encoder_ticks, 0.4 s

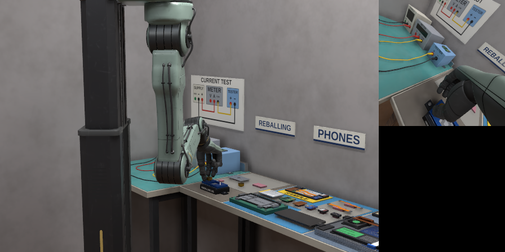R joints -78 -3 114 -12 -70 17, 200 475 53, 4 8 -100, 48 87 9, 33, tips 20 28 150, 30 80 151, 8 80 150, -14 48 79. Torso joints 684. Base. Camera 185 -1596 578, -3 99 -16, 100 3 -1
1155,2009,3340,1911,1254,2242,33,20,28,150,30,80,151,8,80,150,-14,48,79,684,0,0,2048

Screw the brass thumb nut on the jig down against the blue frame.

1192,2032,3313,1938,1270,2208,26,19,35,147,30,80,150,8,80,150,-14,48,80,684,0,0,2048
